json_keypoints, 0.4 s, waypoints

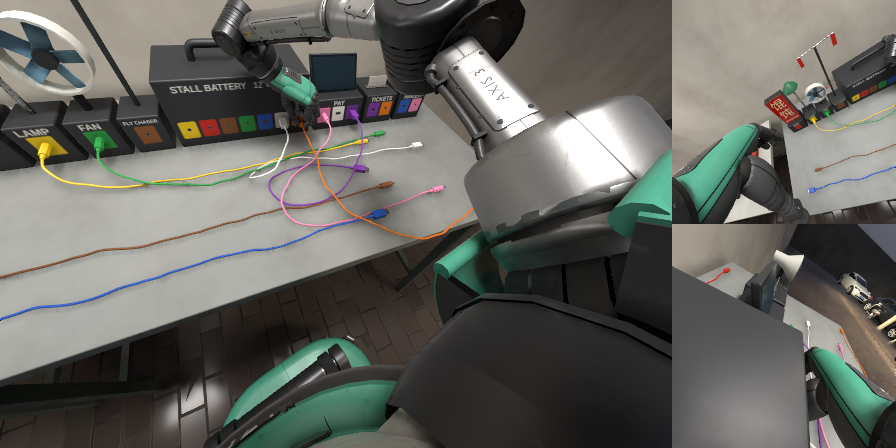R 630 -306 53, 8 -9 -99, -42 -91 5, 5, tips 11 36 124, 24 55 126, 5 57 126, -10 43 56, -22 41 51. L 408 259 440, 0 0 -100, -100 0 0, 96, tips 15 12 123, 21 -106 124, 4 -106 125, -13 -107 122, -28 -104 102. Base. Head -34 46. Camera 152 -46 388, 41 -39 -82, -55 -82 12
{"right": {"points": [621.2, -295.9, 172.6, 635.5, -294.8, 52.8, 625.0, -317.7, 54.0], "thumb": [11.3, 35.8, 123.5], "index": [24.4, 55.3, 125.8], "middle": [5.4, 57.0, 125.6], "ring": [-9.9, 43.1, 56.1], "little": [-21.7, 41.3, 50.8]}, "left": {"points": [407.9, 258.9, 560.1, 350.2, 259.2, 440.0, 466.2, 259.3, 440.3], "thumb": [15.0, 12.0, 123.1], "index": [21.1, -105.7, 124.2], "middle": [4.0, -106.2, 125.3], "ring": [-12.5, -106.9, 121.5], "little": [-28.1, -104.4, 102.2]}, "base": [0.0, 0.0, 0.000], "head": [-0.601, 0.801]}

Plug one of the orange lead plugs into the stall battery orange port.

{"right": {"points": [634.7, -296.0, 172.1, 648.9, -297.1, 52.6, 640.7, -315.3, 53.4], "thumb": [17.2, 59.0, 113.5], "index": [21.2, 41.9, 119.8], "middle": [5.3, 43.8, 118.6], "ring": [-10.1, 42.6, 55.9], "little": [-20.9, 40.4, 51.4]}, "left": {"points": [410.1, 259.2, 559.1, 352.1, 259.2, 439.2, 468.1, 259.3, 439.1]}, "base": [0.1, 0.0, 0.000]}
